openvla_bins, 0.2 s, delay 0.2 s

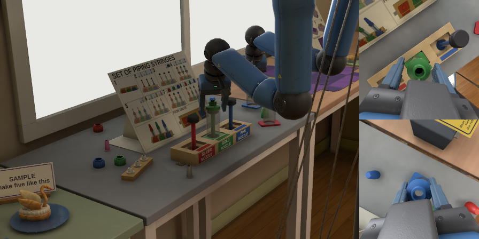R 283 -140 2186, 4 73 68, 100 -3 -2, 45. L 107 -40 1815, -2 73 68, 99 -8 11, 62. Base. Camera 1554, -3 -94 -33

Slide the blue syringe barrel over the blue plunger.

118 104 97 117 85 109 95 113 118 110 126 121 124 93 128 128 128
